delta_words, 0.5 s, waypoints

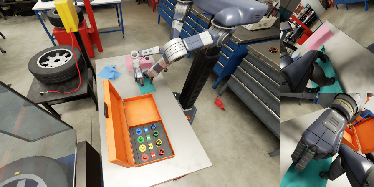R -2 801 788, 3 100 -1, 26 -1 -97, 62, tips 15 8 124, 24 85 125, 6 85 125, -10 40 66, -21 39 59. L 74 796 809, -3 100 1, 26 2 -97, 61, tips 15 -9 125, 23 -85 126, 6 -85 125, -10 -40 66, -22 -39 59. Base. Camera 817, -1 77 63, 100 1 0

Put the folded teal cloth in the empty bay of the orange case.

R right 1 down 4 away 1 tipaway 0 close 29t501518498i500489499m500489499r500500495l501500497 L down 5 close 33t501480498i500513499m500512498r500499495l501499497 B500500500
